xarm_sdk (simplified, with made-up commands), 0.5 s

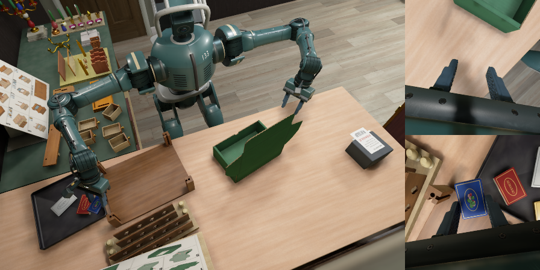R 451 -530 107, 22 -22 -95, -68 -73 1, 44. L 399 337 142, 10 -22 -97, -92 -40 0, 52. Base. Camera 913 -260 968, -54 19 -82, 40 92 -5
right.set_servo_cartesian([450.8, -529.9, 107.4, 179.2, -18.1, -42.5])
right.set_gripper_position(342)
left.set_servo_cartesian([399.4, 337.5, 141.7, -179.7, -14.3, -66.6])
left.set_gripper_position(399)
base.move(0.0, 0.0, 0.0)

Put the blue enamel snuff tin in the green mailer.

right.set_servo_cartesian([452.7, -381.6, 111.5, 179.7, -17.6, -28.9])
right.set_gripper_position(281)
left.set_servo_cartesian([399.2, 337.7, 141.8, -179.7, -14.3, -66.6])
base.move(0.0, -0.2, 0.0)
